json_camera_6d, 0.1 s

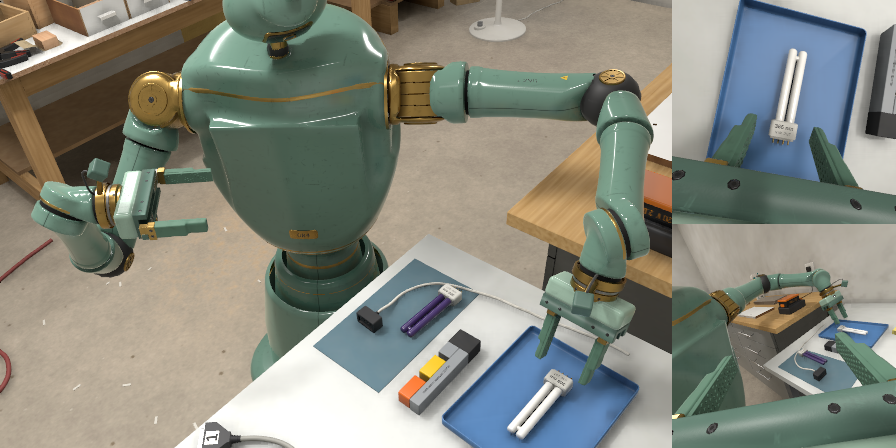R -205 -38 999, 100 -7 5, 8 66 -74, 110. L 332 201 949, -19 90 38, -69 -40 60, 60. Camera 1655, -9 -77 -63
{"right": {"position": [-0.205, -0.038, 0.999], "rotation": [-0.022, -0.746, -0.665, 0.081, 0.662, -0.745], "gripper": 0.110}, "left": {"position": [0.332, 0.201, 0.949], "rotation": [-0.701, 0.147, -0.698, -0.687, -0.405, 0.604], "gripper": 0.060}}

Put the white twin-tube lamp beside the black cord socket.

{"right": {"position": [-0.205, -0.038, 0.999], "rotation": [-0.022, -0.746, -0.665, 0.081, 0.662, -0.745], "gripper": 0.110}, "left": {"position": [0.333, 0.207, 0.956], "rotation": [-0.700, 0.147, -0.699, -0.687, -0.403, 0.604], "gripper": 0.060}}
